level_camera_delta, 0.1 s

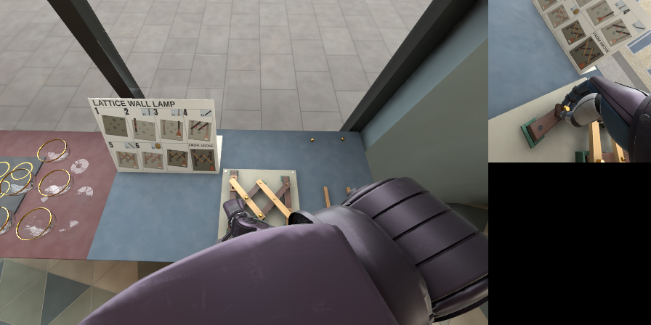R -45 698 152, 0 100 0, -40 0 92, 7, tips 13 30 104, 20 49 105, 5 49 104, -8 35 48, -18 34 43. Base. Head -22 63. Camera 749, 0 89 46, 100 0 0

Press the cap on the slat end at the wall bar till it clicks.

R499497501500500500493t501510497i499495498m500497499r500500500l500501499
